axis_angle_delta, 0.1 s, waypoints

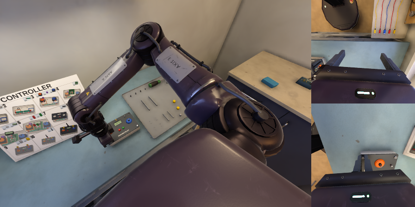R 436 -59 49, 0 0 -100, 99 -12 0, 7. L 338 280 232, 0 0 -100, 24 97 0, 110. Base. Head -46 52. Camera 108 -53 649, 43 -45 -78, -72 -70 0

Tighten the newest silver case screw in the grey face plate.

right position: 0.0 0.0 0.0; rotation: 0.00 0.00 -1.00 29.0; gripper: 0.0
left position: 0.0 0.0 0.0
base: 0.0 -0.1 0.0
